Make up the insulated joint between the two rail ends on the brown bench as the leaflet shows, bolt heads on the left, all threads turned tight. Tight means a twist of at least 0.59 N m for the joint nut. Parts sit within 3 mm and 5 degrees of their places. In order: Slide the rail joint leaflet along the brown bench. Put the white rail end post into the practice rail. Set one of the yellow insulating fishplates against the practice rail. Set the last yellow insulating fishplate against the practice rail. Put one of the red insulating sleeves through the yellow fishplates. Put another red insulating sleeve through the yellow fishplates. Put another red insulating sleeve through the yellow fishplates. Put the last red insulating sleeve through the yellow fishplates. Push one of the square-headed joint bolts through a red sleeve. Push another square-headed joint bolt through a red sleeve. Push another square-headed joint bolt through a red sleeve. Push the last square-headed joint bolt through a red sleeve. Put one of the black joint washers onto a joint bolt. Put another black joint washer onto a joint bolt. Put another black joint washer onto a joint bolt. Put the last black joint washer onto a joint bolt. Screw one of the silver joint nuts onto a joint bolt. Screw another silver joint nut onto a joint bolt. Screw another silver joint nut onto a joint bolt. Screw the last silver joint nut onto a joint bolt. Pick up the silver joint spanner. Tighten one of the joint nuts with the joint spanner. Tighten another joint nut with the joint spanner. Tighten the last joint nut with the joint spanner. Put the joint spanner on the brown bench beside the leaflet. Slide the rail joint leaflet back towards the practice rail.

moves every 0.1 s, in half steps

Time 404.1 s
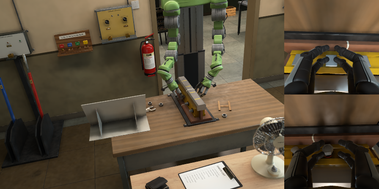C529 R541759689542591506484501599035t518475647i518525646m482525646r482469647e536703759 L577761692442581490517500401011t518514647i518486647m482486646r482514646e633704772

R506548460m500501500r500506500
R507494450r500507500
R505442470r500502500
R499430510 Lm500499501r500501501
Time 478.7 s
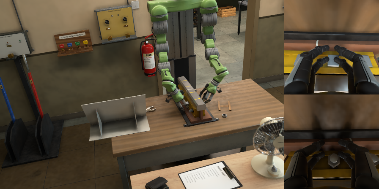C529 R547765658542590508483500598035t519475646i518526646m482526647r482474647e518716732 L581761668442581490516500401011t518514647i518486647m482486647r482513646e616704751

R501432490
R496436516m500495499
R489472529m500490498
R484502522 Lr500502502
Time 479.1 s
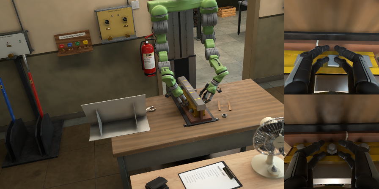C529 R546756661542591507483501599035t519475646i518526646m482526647r482475647e518714732 L581761668442581490516500401011t518514647i518486647m482486647r482515646e616704752

R483510506m500499500
R490508499 Lr500500501
hold
R498500502
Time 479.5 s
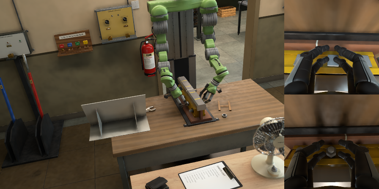C529 R545757661542590507483500599035t519475646i518526646m482525647r482475647e518714733 L581761668442581490516500401011t518514647i518486647m482486647r482513647e616704752

hold
hold
hold
R478474498500502500500t500496500i500503500m500504500r500496500 L504498502
